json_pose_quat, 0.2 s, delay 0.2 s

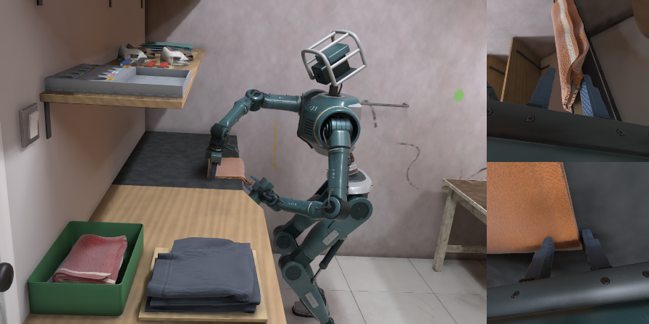R 530 9 823, 9 -21 -97, -1 98 -21, 41. L 360 -4 782, 47 -88 10, 61 24 -75, 36. Base. Camera 529 1965 1516, -6 -95 -31, -100 5 6
{"right": {"position": [0.530, 0.009, 0.823], "rotation": [0.043, -0.009, 0.993, -0.107], "gripper": 0.041}, "left": {"position": [0.360, -0.004, 0.782], "rotation": [0.419, 0.076, 0.668, -0.610], "gripper": 0.036}, "base": [0.000, 0.000, 0.000]}

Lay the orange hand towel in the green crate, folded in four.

{"right": {"position": [0.529, 0.009, 0.820]}, "left": {"rotation": [0.420, 0.077, 0.667, -0.610]}}
